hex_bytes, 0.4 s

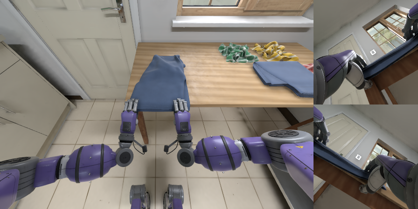R 93 429 293, -6 32 95, -3 -95 32, 42, tips 15 20 124, 21 76 125, 4 77 125, -13 75 122. L -101 430 293, 8 32 94, -2 95 -32, 45, tips 15 -20 124, 21 -82 125, 4 -77 125, -13 -75 122. Base. Head 0 54. Camera 1215, 0 81 58, 100 0 0

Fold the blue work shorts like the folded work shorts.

7FD83D7E68B480580CB0C80483D7FD8007C38018007BD8028007C28018027BD7E473E7FD8069CD8017E08008008008007FF84380380083F801800800800800800
